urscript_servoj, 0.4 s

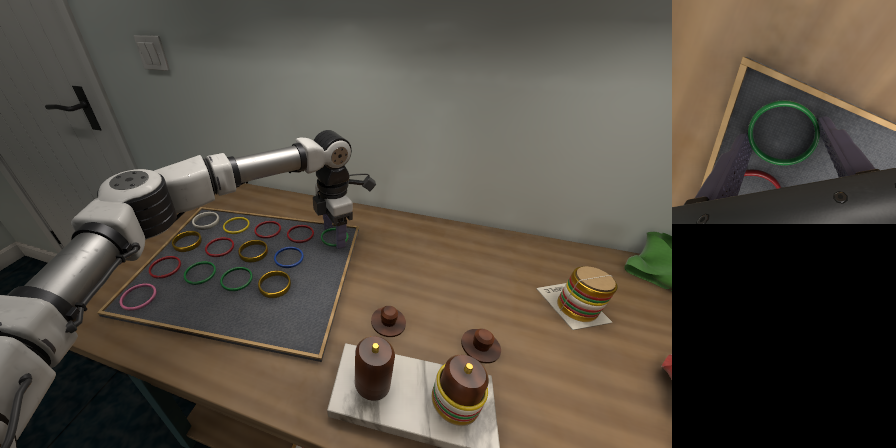R joints -23 92 93 65 87 88 5, 879 -102 26, 0 0 -100, -72 -69 0, 68. Torso joints 582. Base. Camera 285 -335 538, 75 29 -60, 34 -94 -2
servoj([-0.4046, 1.6143, 1.6181, 1.1275, 1.5130, 1.5433, 0.0852])
rq_move(97)
set_torso([0.582])
set_base([0.000, 0.000, 0.0000])

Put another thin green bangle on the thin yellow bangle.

servoj([-0.4169, 1.6888, 1.5693, 1.3436, 1.4599, 1.5953, -0.1214])
rq_move(115)
set_base([0.000, 0.000, -0.0001])
